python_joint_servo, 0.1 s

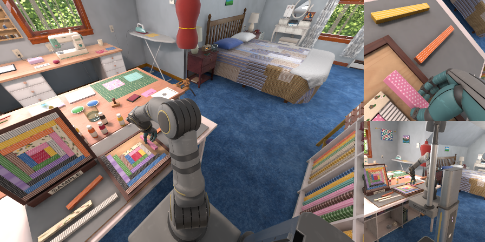R joints 42 24 33 108 -34 53 98, 449 -115 62, -1 39 -92, 2 -92 -39, 18, tips 13 24 104, 20 54 105, 6 54 105. Torso joints 554. Base. Camera -4 99 670, 49 -52 -70, -73 -69 0
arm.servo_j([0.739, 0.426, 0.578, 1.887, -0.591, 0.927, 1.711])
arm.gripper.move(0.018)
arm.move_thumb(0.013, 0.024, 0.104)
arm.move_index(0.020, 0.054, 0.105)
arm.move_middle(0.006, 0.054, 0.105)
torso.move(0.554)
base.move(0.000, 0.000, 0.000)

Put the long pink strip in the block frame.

arm.servo_j([0.736, 0.426, 0.576, 1.890, -0.588, 0.926, 1.723])
arm.gripper.move(0.003)
arm.move_thumb(0.014, 0.034, 0.102)
arm.move_index(0.019, 0.050, 0.104)
arm.move_middle(0.006, 0.048, 0.103)
